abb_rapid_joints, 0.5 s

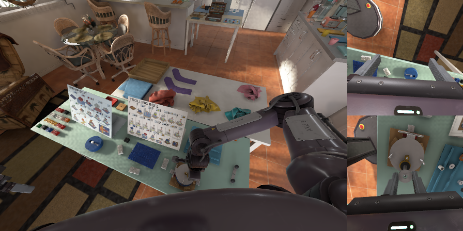R joints 73 37 -116 123 -65 -30 -84, 267 -122 180, 0 0 -100, 97 -25 0, 31. L joints 56 112 -68 112 -76 7 74, 278 534 355, 0 0 -100, 34 94 0, 110. Torso joints 927. Base. Camera 129 -8 851, 60 -9 -79, -15 -99 0
T_ROB_R: MoveAbsJ [73.4,37.2,-116.2,122.6,-65.0,-30.4,-83.9], vmax, fine, tool0;
T_ROB_R: g_MoveTo 30.7;
T_ROB_L: MoveAbsJ [55.7,111.9,-68.2,112.1,-75.7,7.3,73.7], vmax, fine, tool0;
T_ROB_L: g_MoveTo 110.0;
Set_torso [927.1];
Set_base [0.0,0.0,0.0];

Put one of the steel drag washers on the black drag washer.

T_ROB_R: MoveAbsJ [71.7,36.8,-117.1,120.6,-62.7,-31.5,-86.1], vmax, fine, tool0;
T_ROB_R: g_MoveTo 27.7;
